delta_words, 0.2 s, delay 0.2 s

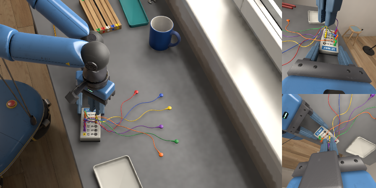R -65 1113 795, 0 100 0, 85 0 -52, 10. L -85 1184 833, 4 39 -92, -100 0 -4, 60. Camera 1205, 5 79 61, 100 -6 0

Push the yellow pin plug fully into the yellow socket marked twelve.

R right 3 down 34 away 2 ccw 8 L left 1 down 9 tipaway 2 close 10
